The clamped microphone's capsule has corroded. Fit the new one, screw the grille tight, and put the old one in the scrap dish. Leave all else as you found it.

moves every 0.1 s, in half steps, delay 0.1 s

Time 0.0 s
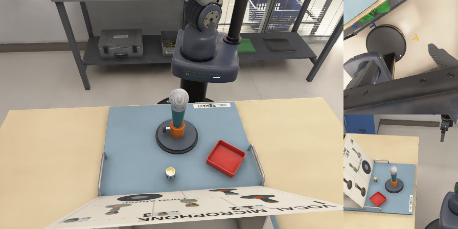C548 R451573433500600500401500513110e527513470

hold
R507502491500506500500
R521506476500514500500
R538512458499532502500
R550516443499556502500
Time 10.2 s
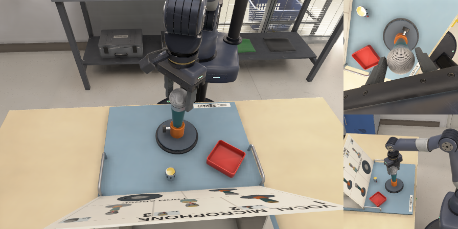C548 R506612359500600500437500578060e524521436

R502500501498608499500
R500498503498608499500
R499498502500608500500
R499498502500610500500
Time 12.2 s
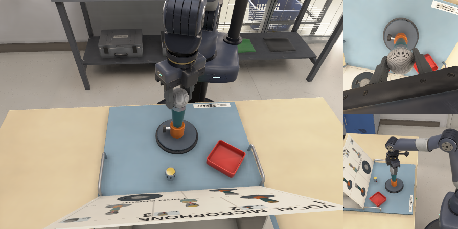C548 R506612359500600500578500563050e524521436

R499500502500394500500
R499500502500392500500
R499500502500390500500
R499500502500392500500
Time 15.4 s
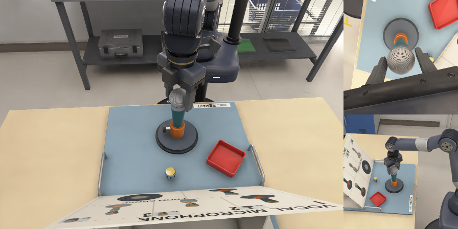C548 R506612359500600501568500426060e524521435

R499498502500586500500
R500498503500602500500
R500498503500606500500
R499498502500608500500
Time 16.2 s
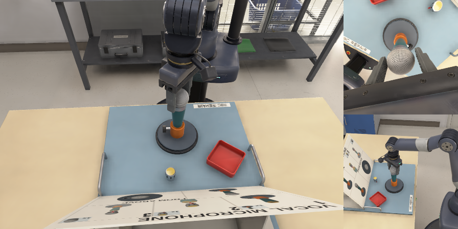C548 R506612359500600500435500424060e524521436

R500500503498608499500
R500500503498610499500
R499498502500610500500
R499498502500610500500
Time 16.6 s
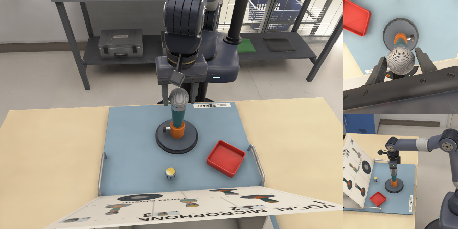C548 R507612359500600500400500496060e524521436

R499500502498610499500
R499500502498610499500
R500498500501608498500
R500498500501610498500
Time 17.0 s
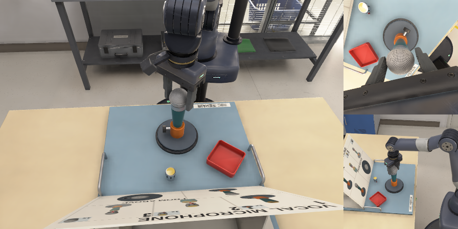C548 R506612359500600500430500572060e524521436

R500500503500608500500
R500500503500610500500
R499498502498608499500
R499498502498606499500
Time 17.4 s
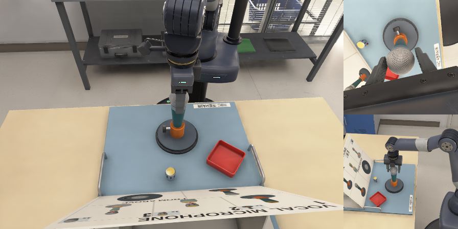C548 R506612359500600501497499600060e524521435

R500498503500608500500
R502500501500606500500
R500500500500590500500
R499500502500570500500
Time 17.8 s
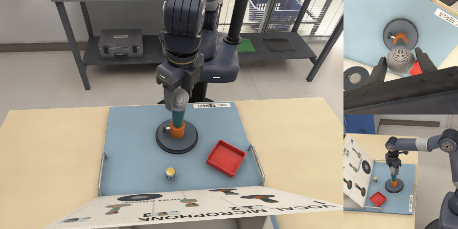C548 R506612359500600500571500571060e524521436

R499498502500538500500
hold
hold
R499500502500500500460
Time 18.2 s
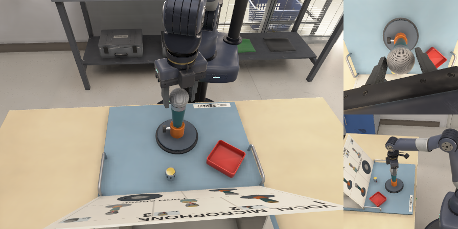C548 R506612359500600500594500535060e524521436

R499500502500500500460
R499500502500500500460
R499498502500500500460
R499498502500492500490
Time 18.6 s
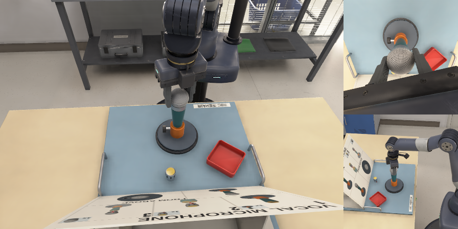C548 R506612359500600500594500535049e524521435

R499498502499468502490
R499498502499440502490
R499498502500414500500
R499498502500398500500
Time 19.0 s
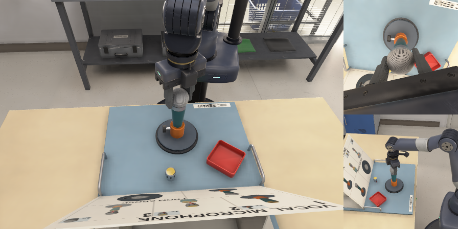C548 R506612359500600500583500556049e524521436

R499498502500394500500
R499498502500392500500
R499498502499392502500
R499500502499392502500
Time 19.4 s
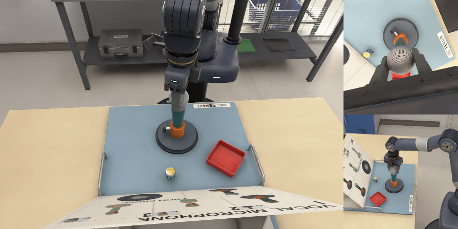C548 R506612359500600500516500599049e524521435

R499500502500390500500
R499500502500390500500
R499500502499392502500
R499500502499390502500
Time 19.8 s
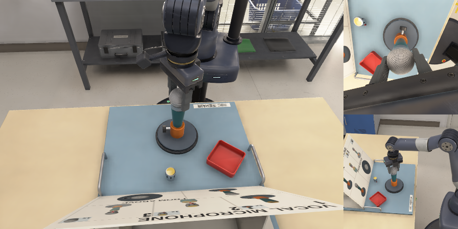C548 R506612359500600500438500579049e524521435

R499500502500388500500
R499500502500390500500
R499500502500392500500
R499500502500392500500
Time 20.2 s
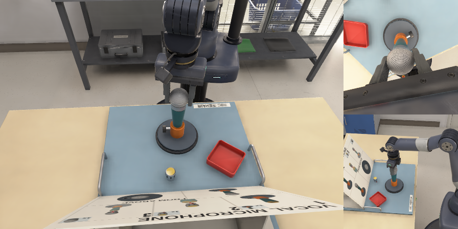C548 R506612359500600500400500507049e524521436

R499500502499390502500
R499500502499390502500
R499500502499392502500
R499500502500392503500
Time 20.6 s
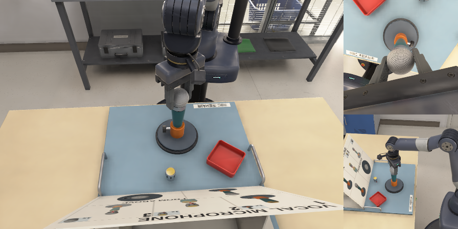C548 R506612359501600500428500430049e524521436

R499500502499390502500
R499500502499392502500
R499500502499390502500
R499500502499394502500
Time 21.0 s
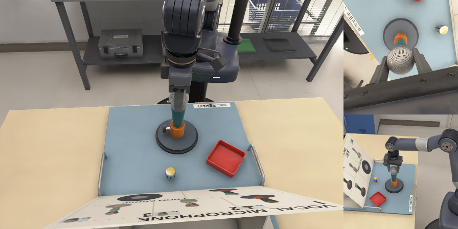C548 R506612359500600500503500400049e524521435

R499500502500410500500
R499500502500432500500
R499500502500464500500
hold
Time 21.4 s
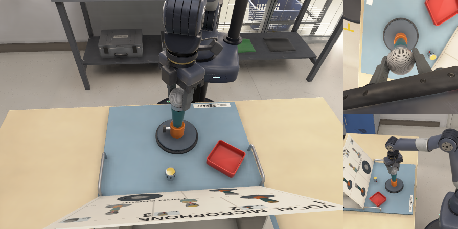C548 R506612359500600500561500421049e524521435

hold
R499500502500500500514
R499500502500500500511
hold
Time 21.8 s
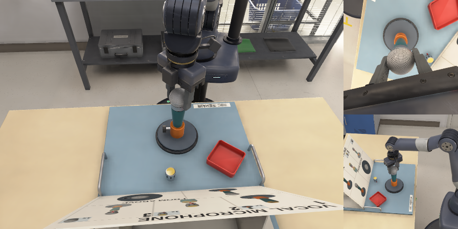C548 R506612359500600500569500428053e524521435

hold
hold
R502498501500518500500
R502498501500546500500
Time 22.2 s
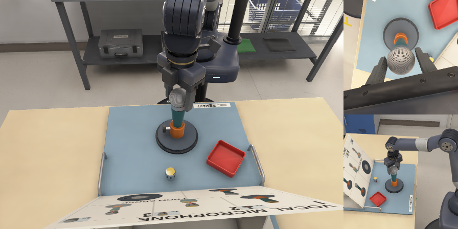C548 R506612359500600501569500428060e524521435

R499500502498574499500
R499500502498596499500
R499498502500606500500
R499498502500610500500
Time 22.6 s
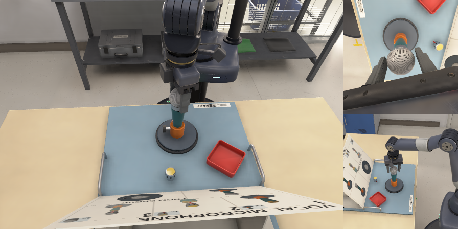C548 R506612359500600500533500406060e524521436

R499500502500608500500
R499500502500608500500
R502498501500608500500
R502498501500608500500
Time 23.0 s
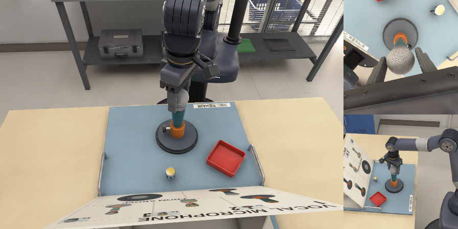C548 R506612359500600500443500418060e524521436

R499500502500610500500
R499500502498610499500
R499498502498610499500
R499498502500608500500
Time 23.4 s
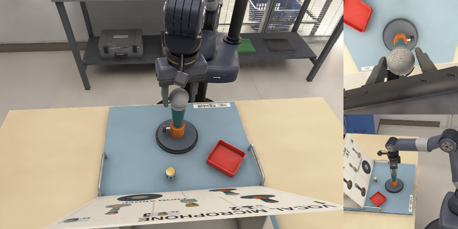C548 R506612359500600500401500486060e524521436

R499500502500608500500
R500500503498608499500
R500498503498608499500
R500498500500608500500
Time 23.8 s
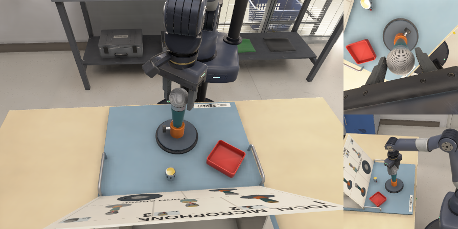C548 R506612359500600500424500565060e524521436

R500500500500608500500
R499500502498608499500
R499498502498610499500
R499498502498608499500
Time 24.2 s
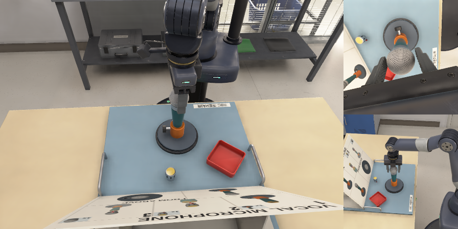C548 R506612359500600500496500600060e524521436

R500500503500610500500
R500500503500610500500
R500498500500598500500
R499498502498580499500
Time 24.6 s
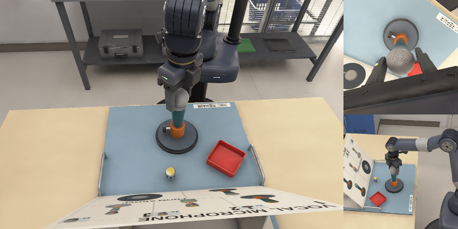C548 R506612359500600500572500570060e524521436

R499500502498552499500
R499498502500522500500
hold
R502500501500500500460
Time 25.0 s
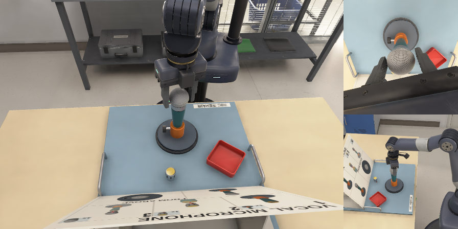C548 R506612359500600500594500535060e524521436

R502500501500500500460
R499500502500500500460
R499498502500498500460
R499498502500498500490
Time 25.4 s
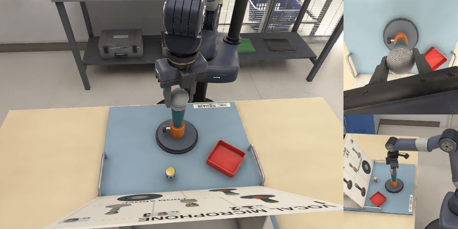C548 R506612359500600500594500534050e524521436

R499498502500482500490
R499498502500454500490
R499498502500424500500
R499498502500404500500
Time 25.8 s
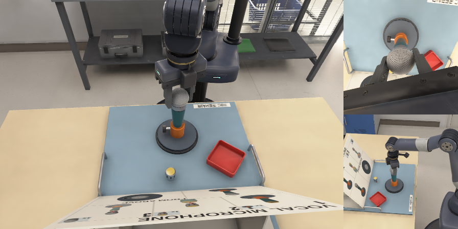C548 R506612359500600500587500550050e524521435

R499498502500396500500
R499498502500392500500
R499498502500390500500
R499498502500392500500
